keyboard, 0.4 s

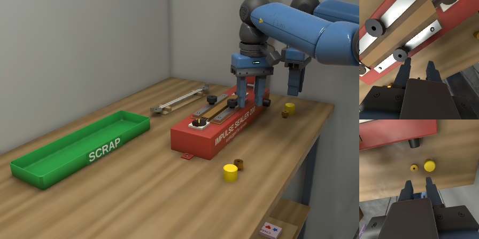R 325 340 998, 0 100 0, 53 0 85, 30. L 177 335 893, 0 100 -1, 98 0 19, 36. Camera 428, 0 40 92, 100 1 0

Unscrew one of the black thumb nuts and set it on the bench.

R> a1 L> a4 w21
